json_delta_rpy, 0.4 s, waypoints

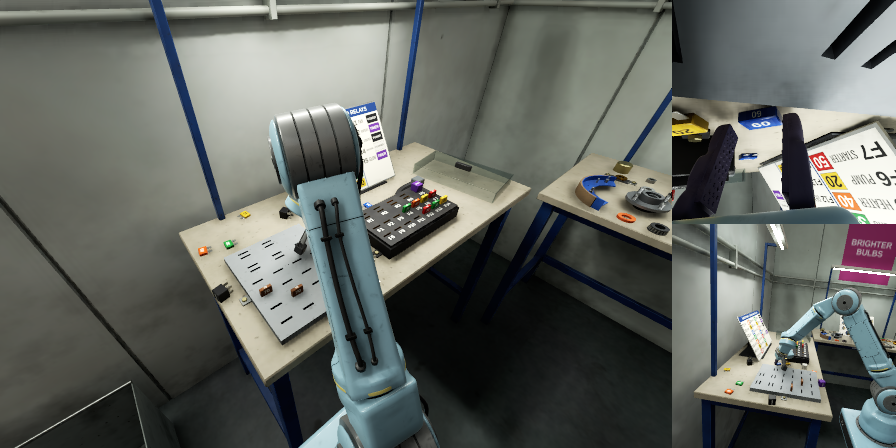R 547 -246 19, 29 -41 -87, 81 58 -1, 38. Base. Head -38 38. Camera 7 131 562, 61 -49 -62, -62 -78 0

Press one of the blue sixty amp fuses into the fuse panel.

{"arm": {"position": {"x": 0.9, "y": -1.6, "z": -6.1}}, "base": {"forward": 0.0, "left": 0.1, "turn_left": 0.0}}
